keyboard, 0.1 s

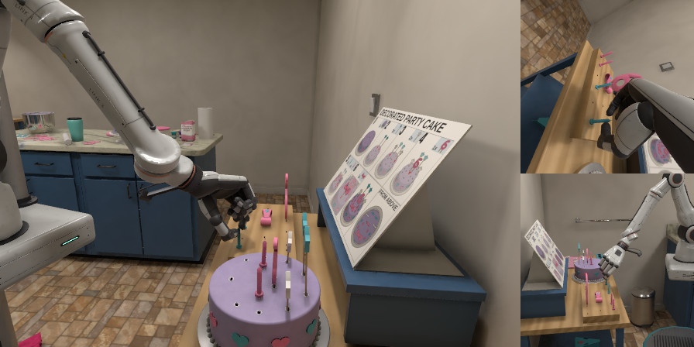R -41 363 695, 51 85 -14, 40 -9 91, 8, tips 24 46 155, 25 88 157, 9 62 105, -14 57 94, -31 55 85. Camera 1306, 1 28 96, 100 -2 0

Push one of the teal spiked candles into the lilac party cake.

> d2 f3 s1 x5 thumb 0 3 0 index 1 -3 0
